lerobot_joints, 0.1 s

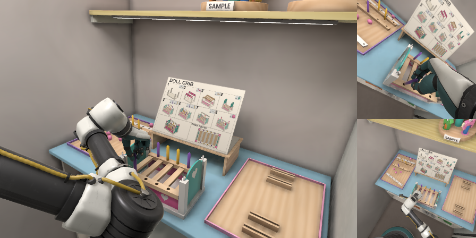R joints -7 56 123 22 -85 68, 405 -448 170, 1 0 -100, 74 -67 0, 3, tips 14 36 125, 23 55 125, 6 54 125, -10 41 61, -22 40 55. Torso joints 351. Base. Camera -266 -497 601, 91 -14 -40, -13 -99 3
{"j1.pos": -7.4, "j2.pos": 56.5, "j3.pos": 123.1, "j4.pos": 21.9, "j5.pos": -85.1, "j6.pos": 68.0, "grip.pos": 4, "thumb_x.pos": 14.0, "thumb_y.pos": 36.2, "thumb_z.pos": 124.6, "index_x.pos": 23.3, "index_y.pos": 55.1, "index_z.pos": 125.0, "middle_x.pos": 5.7, "middle_y.pos": 54.0, "middle_z.pos": 125.5, "ring_x.pos": -10.0, "ring_y.pos": 40.7, "ring_z.pos": 61.0, "little_x.pos": -21.6, "little_y.pos": 40.2, "little_z.pos": 55.1, "t1.pos": 351.3, "forward.pos": 0.0, "left.pos": 0.0, "turn_left.pos": 0.0}

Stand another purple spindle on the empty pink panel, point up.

{"j1.pos": -5.7, "j2.pos": 53.9, "j3.pos": 122.1, "j4.pos": 20.9, "j5.pos": -86.6, "j6.pos": 65.2, "grip.pos": 0, "thumb_x.pos": 13.9, "thumb_y.pos": 41.5, "thumb_z.pos": 122.7, "index_x.pos": 22.7, "index_y.pos": 52.3, "index_z.pos": 124.2, "middle_x.pos": 5.6, "middle_y.pos": 52.1, "middle_z.pos": 124.6, "ring_x.pos": -10.2, "ring_y.pos": 40.3, "ring_z.pos": 61.6, "little_x.pos": -21.3, "little_y.pos": 39.7, "little_z.pos": 55.7, "t1.pos": 351.3, "forward.pos": 0.0, "left.pos": 0.0, "turn_left.pos": 0.0}
